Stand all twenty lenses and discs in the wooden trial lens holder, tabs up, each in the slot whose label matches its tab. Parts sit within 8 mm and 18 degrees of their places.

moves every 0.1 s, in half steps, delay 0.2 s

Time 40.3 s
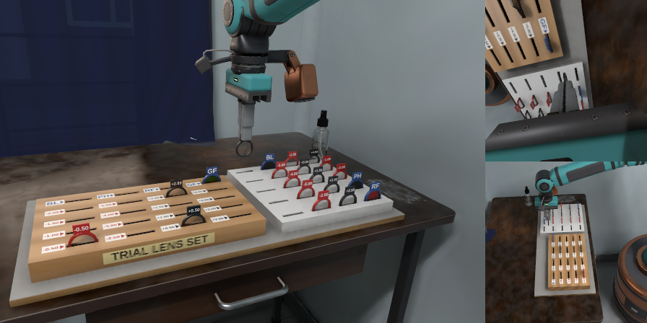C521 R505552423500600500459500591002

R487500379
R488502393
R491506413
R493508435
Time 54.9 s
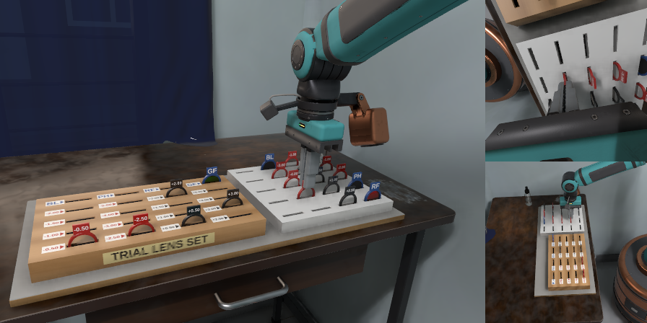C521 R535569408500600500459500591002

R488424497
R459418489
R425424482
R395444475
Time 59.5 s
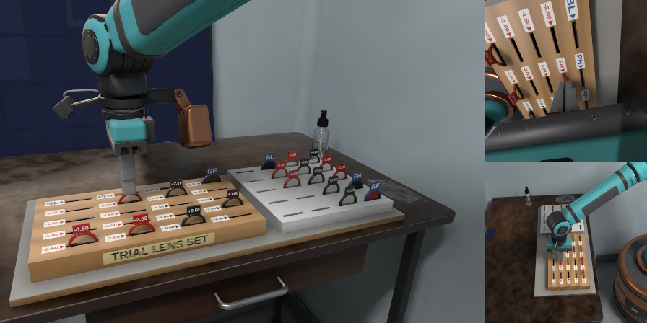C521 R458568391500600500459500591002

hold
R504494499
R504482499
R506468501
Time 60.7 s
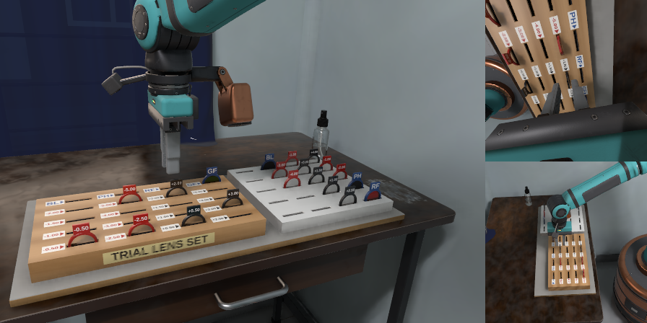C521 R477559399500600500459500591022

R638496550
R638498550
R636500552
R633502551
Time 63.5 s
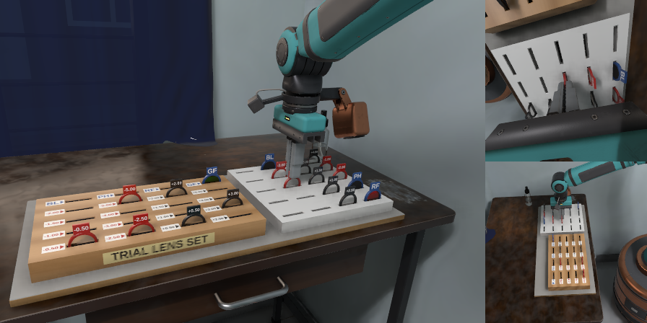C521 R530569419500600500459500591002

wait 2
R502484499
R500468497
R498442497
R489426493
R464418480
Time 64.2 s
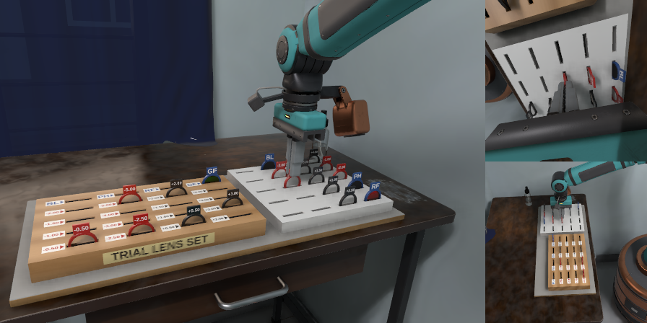C521 R530568419500600500459500591002

R435422465
R408442450
R392464442
R384482435
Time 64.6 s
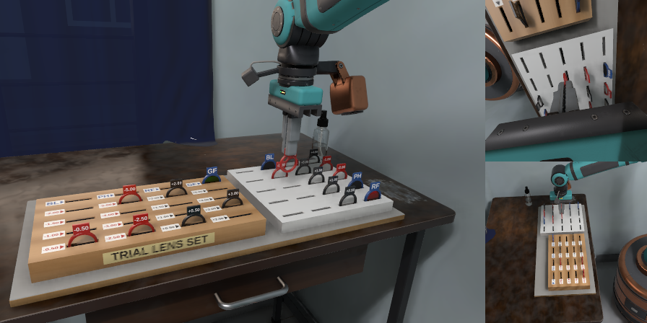C521 R525556417500600500459500591002

R381492435
R380496433
R381498435
R380498436
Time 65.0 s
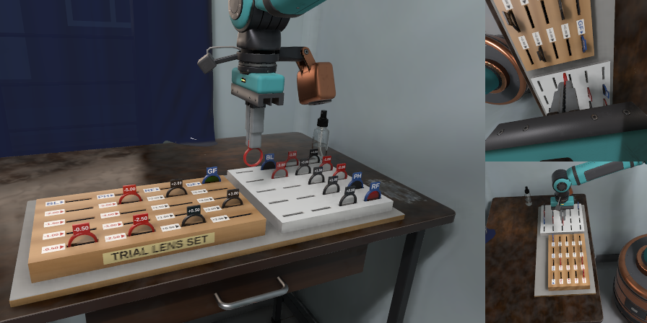C521 R507551407501600500459500591002

R380498436
R381500435
R384502435
R395502442
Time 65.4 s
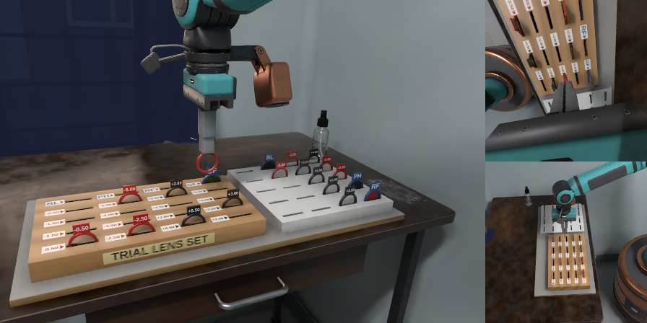C521 R487551397501600500459500591002

R408504450
R428506460
R447510470
R468508482
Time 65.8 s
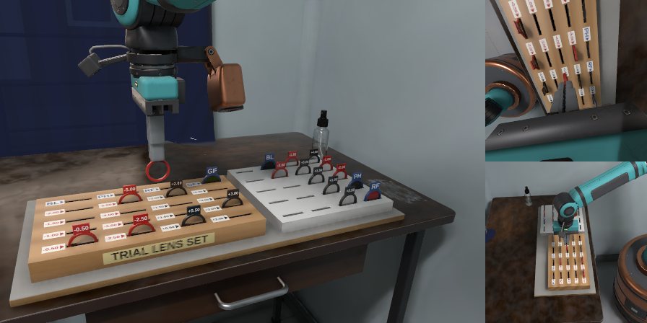C521 R469551387501600500459500591002

R483506491
hold
hold
R502498499
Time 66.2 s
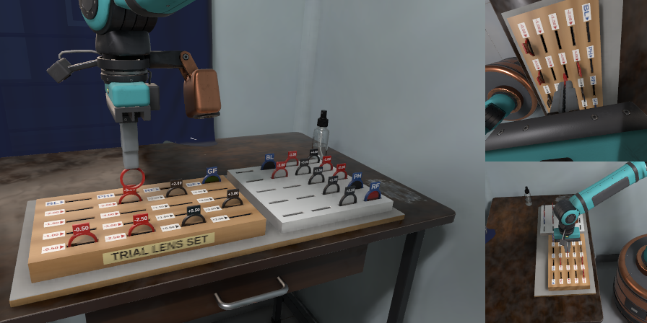C521 R462553383500600500459500591002

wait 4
R504496499
hold
hold
hold
R503518500
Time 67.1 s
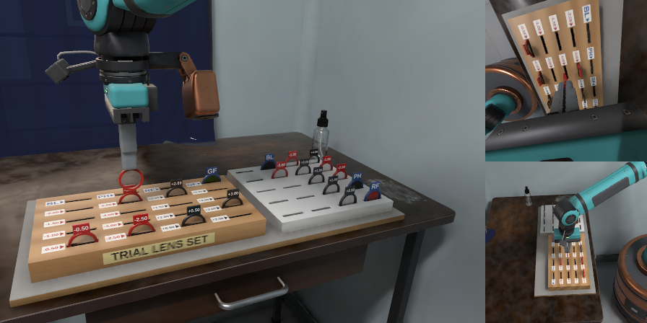C521 R461553383500600500459500591002

R503538500
R503552500
R502552499
R502546499
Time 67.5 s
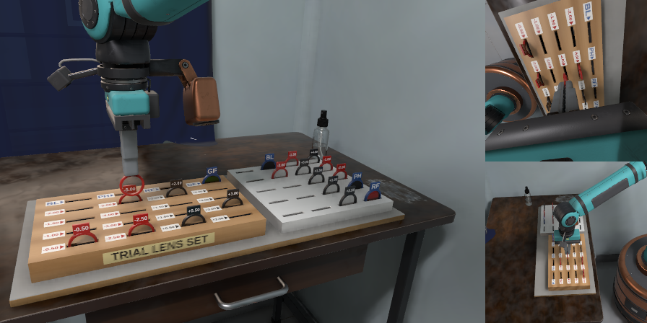C521 R461557383500600500459500591002

R502540499
R502534499
R502526499
hold
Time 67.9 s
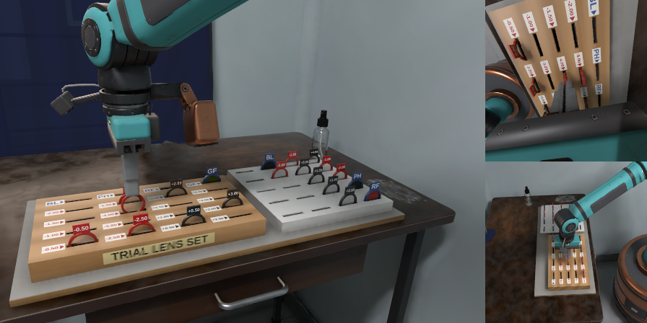C521 R461566383500600500459500591002

hold
hold
R504500499500500500520
hold
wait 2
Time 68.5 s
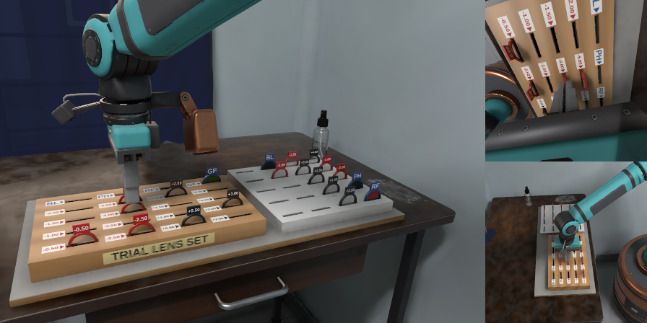C521 R461568383500600500459500591002

R502500499
R502498499
R502494499
R502484499
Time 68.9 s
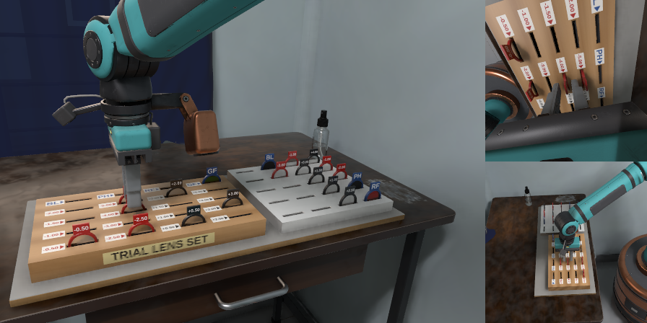C521 R461568383500600500459500591022

R504470502
R517456509
R536450523
R561458543
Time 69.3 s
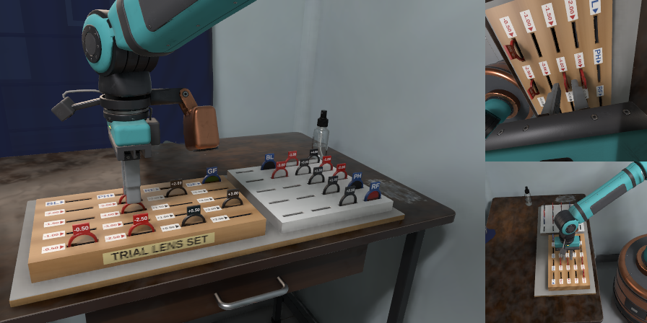C521 R462566383500600500459500591022

R582470560
R596484572
R603492574
R606496575
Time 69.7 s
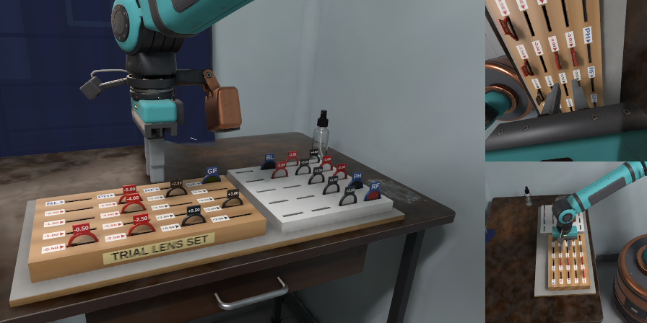C521 R471560391500600499459500591022

R606498575
R607498576
R607498576
R606498578
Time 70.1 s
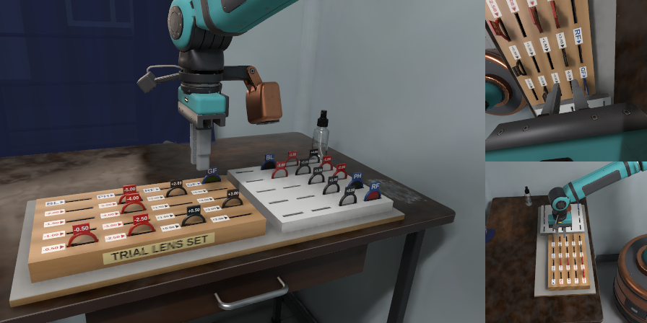C521 R488559403500600499459501591022

R604498576
R604498576
R603500574
R594504566
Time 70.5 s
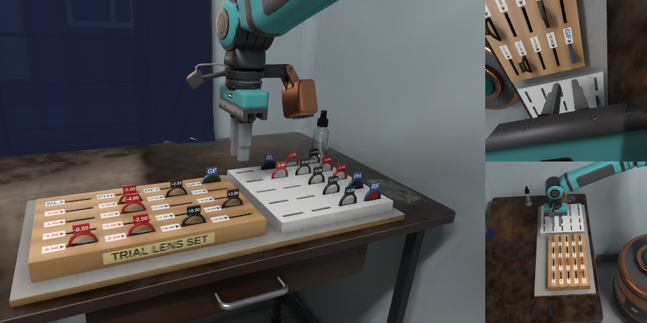C521 R508559418499600499459500591022

R581510559
R563514545
R546516533
R528514519
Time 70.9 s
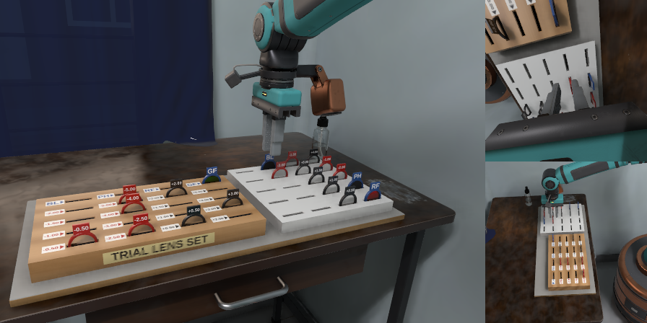C521 R521560427499600499459500591022

R515510509
hold
R502502499
hold
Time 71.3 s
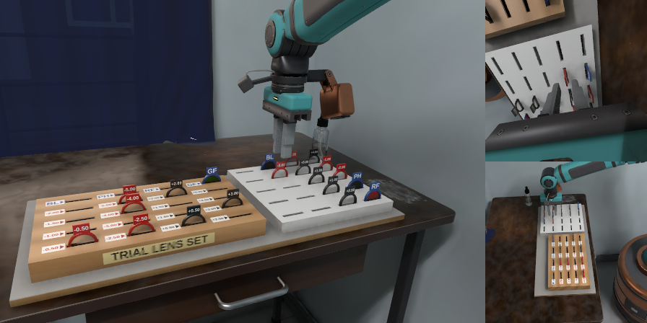C521 R525563431500600499459500591022

hold
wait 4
R498498497
hold
hold
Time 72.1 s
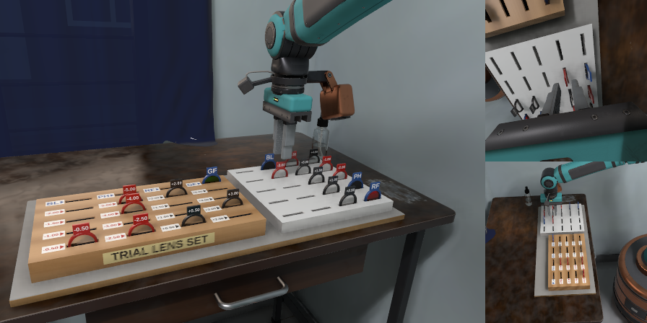C521 R525563431500600500459500591022

hold
hold
R500518497
R500536497
R500540497
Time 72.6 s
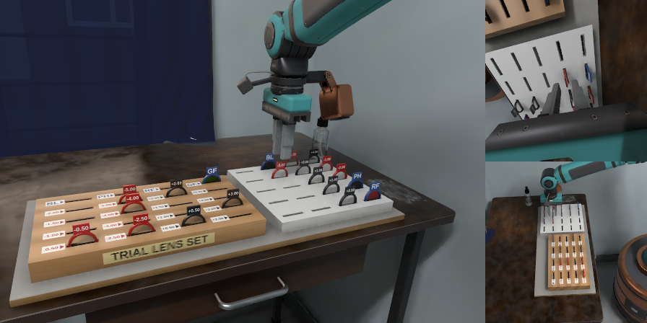C521 R525564431500600500459500591022

R500526500501500502478
hold
hold
hold
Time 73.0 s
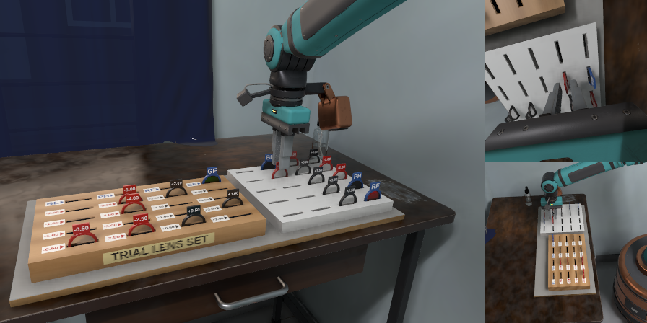C521 R525569431500600500459500591008

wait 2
R500484497
R500466497
R496440495
R490422487
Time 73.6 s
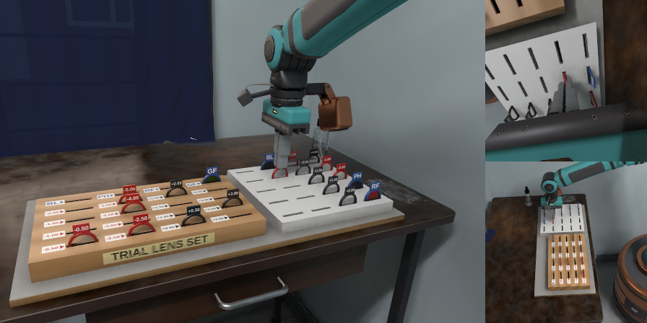C521 R525568431499600500459500591002

R467416467
R442424444
R418444424
R406466411
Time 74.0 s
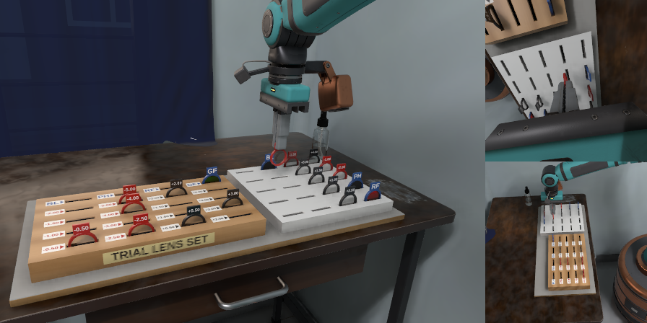C521 R521555427500600500459500591002

R398484404
R397492403
R396498401
R398500402
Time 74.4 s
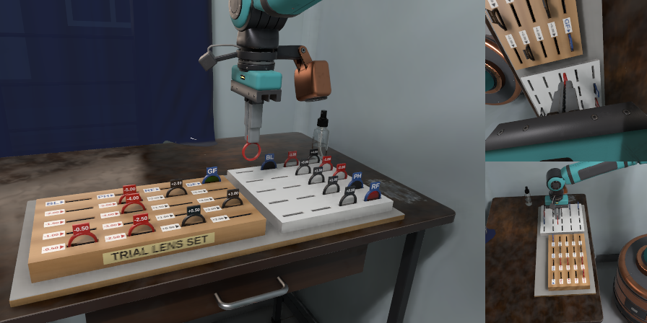C521 R507551414500600501459500591002

R398498402
R397500403
R397500403
R398500404
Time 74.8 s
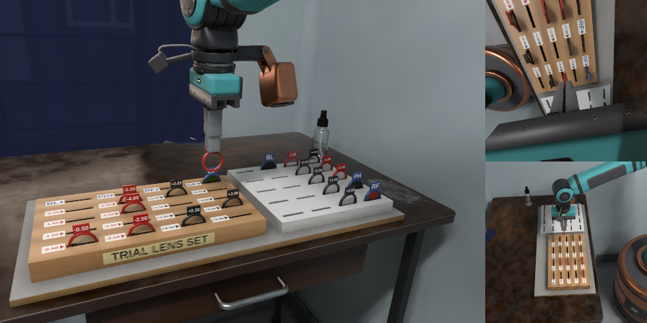C521 R490551398500600501459499591002

R409500411
R421502424498500501500
R438506439
R453510456
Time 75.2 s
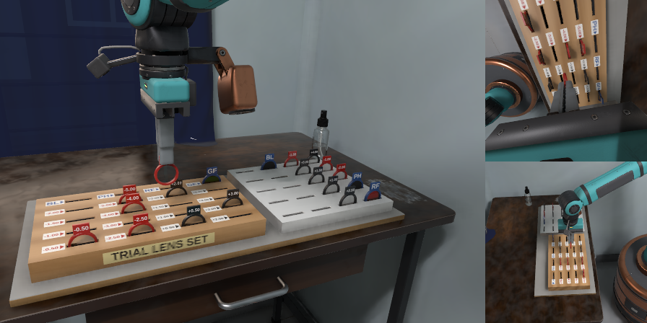C521 R473551383500600501459500591002

R470510470
R485506484
hold
R500500497
